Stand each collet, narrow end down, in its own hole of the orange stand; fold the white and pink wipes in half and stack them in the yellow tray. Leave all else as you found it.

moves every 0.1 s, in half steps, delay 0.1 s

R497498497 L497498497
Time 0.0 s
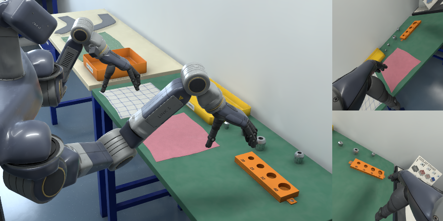C528 R546661502500600500598500521096t515488623i521606624m504606625r487607622l472604602e468664495 L463661587500600500402500479096t515512623i521394624m504394625r487393622l472396602e399672602

hold
Li501500500r500511501l500502501
Li502500500m501500500r500542494l502524507
Li502500500m502500500r502563467l506554496
Lr503549448l507560468
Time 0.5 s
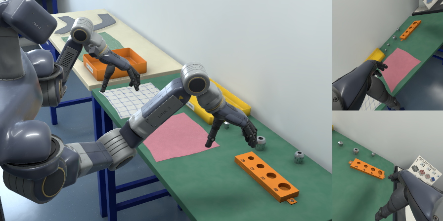C528 R546661502500600500598500521096t515488623i521606624m504606625r487607622l472604602e468664495 L463661587500600500402500479096t515512623i523395624m505394625r488439612l474425609e398672602

Lr502521458l505537455
Ll501510466
hold
Lr500500498l500498495
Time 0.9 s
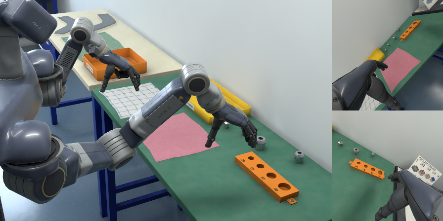C528 R546661502500600500598500521096t515488623i521606624m504606625r487607622l472604602e468664495 L463661587500600500402500479096t515512623i523394624m506394625r490460570l478462563e398672602

Lr500500498l500499497
Ri501500500r500489501l500498501 Lr500500498l501500498
Ri502500500m501500500r500458494l502476507 Lr500500498
Ri502500500m502500500r502437467l506446496
Rm502500500r503451448l507440468
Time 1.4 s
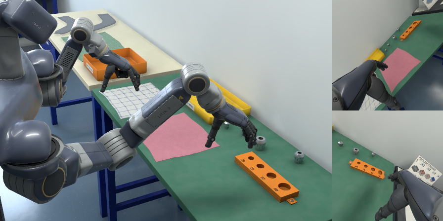C528 R546661502500600500598500521096t515488623i523605624m505606625r487575619l473588608e468664495 L463661587500600500402500479096t515512623i523394624m506394625r490461568l479461560e398672602

Rl505463455 Lr500499499
Rl501490466
hold
Rr500500498l500502495
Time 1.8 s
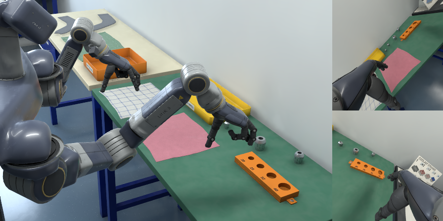C528 R546661502500600500598500521096t515488623i523606624m506606625r490539571l479538564e468664495 L463661587500600500402500479096t515512623i523394624m506394625r490460567l479461560e398672602

R500496497r500501496l501501497 L500494497
R500484497r500501496e500484500 L500484497e500486500
R497468497r500500498l500500499e500470500 L497468497e500472497
R497456497r500500499e500458500 L497456497e500460500
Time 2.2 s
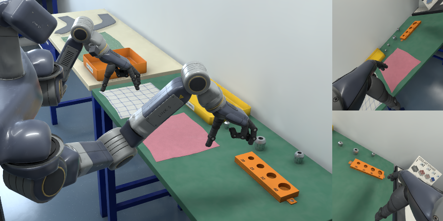C528 R547658502500600500598500521096t515488623i523606624m506606625r490540567l479539560e468660495 L464658587500600500402500479096t515512623i523394624m506394625r490460567l479461560e399669602

R497448497e503452500 L497448497e507452504
R499450499e503452500 L499448499e509454503
R500454497e503456500 L500454497e504458501
R499458496e500458500 L500458497e500460500
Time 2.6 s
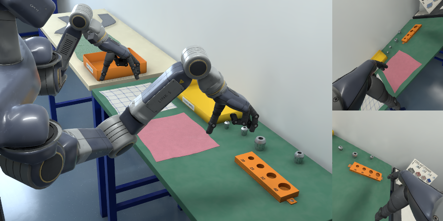C528 R547647502500600500598500521096t515488623i523606624m506606625r490540566l479539560e468650495 L463647587500600500402500479096t515512623i523394624m506394625r490460567l479461560e400658603

R497458497e500458500 L497458497e500460500
R497458497e500460500 L497456497e503462500
R497458497e501460499 L497458497e499460499
R500458497e500458500 L499458496e497460500
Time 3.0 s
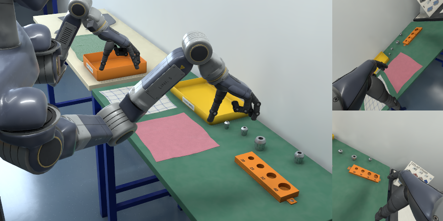C528 R546638502500600500598500521096t515488623i523606624m506606625r490540566l479539560e468640495 L464638587500600500402500479096t515512623i523394624m506394625r490460567l479461560e400649603

R500462497e500460500 L499462496e494462497
R497472497e496470499 L499472499e493472493
hold
hold
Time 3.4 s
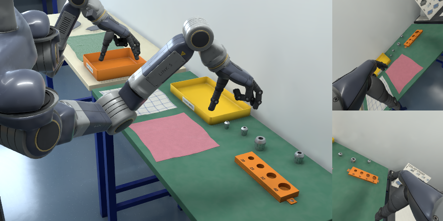C528 R547631502500600500598500521096t515488623i523606624m506606625r490540566l479539560e468634495 L464631587500600500402500479096t515512623i523394624m506394625r490460567l479461560e398643602

L499498496
hold
hold
hold
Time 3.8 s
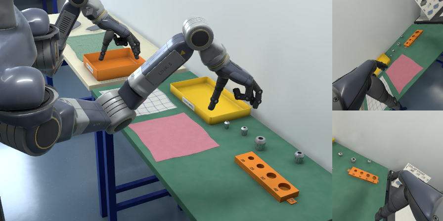C528 R547631502500600500598500521096t515488623i523606624m506606625r490540566l479539560e468634495 L464631587500600500402500479096t515512623i523394624m506394625r490460567l479461560e399643602

L497500497
L497504500500498500500
L499510504499496501500
L500518508499494501500
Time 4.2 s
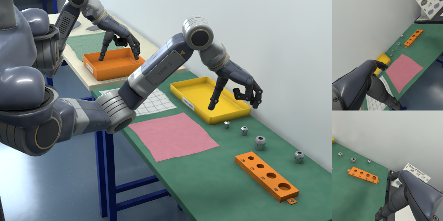C528 R546631502500600500598500521096t515488623i523606624m506606625r490540566l479539560e468634495 L464633587499600499402499478096t515512623i523394624m506394625r490460567l479461560e398644601

L499526513496492501500e480516486
L497532514496490501500e471518483
L496540516497488503500e471524478
L495548517497486503500e471528472
